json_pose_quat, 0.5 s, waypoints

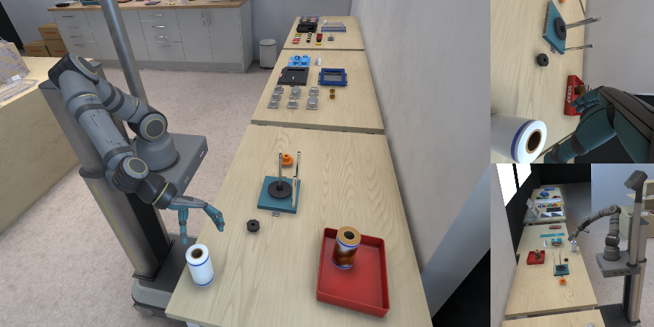R 358 -323 157, 35 -43 -83, 78 63 1, 77, tips 13 -5 105, 18 84 106, 3 84 106. Base. Camera 590 -702 708, -22 75 -63, 97 23 -6
{"arm": {"position": [0.358, -0.323, 0.157], "rotation": [0.265, 0.413, 0.863, -0.124], "gripper": 0.077, "thumb": [0.013, -0.005, 0.105], "index": [0.018, 0.084, 0.106], "middle": [0.003, 0.084, 0.106]}, "base": [0.000, 0.000, 0.000]}

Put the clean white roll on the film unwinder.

{"arm": {"position": [0.328, -0.327, 0.146], "rotation": [0.263, 0.413, 0.863, -0.124], "thumb": [0.013, -0.006, 0.105]}, "base": [0.000, 0.000, 0.001]}
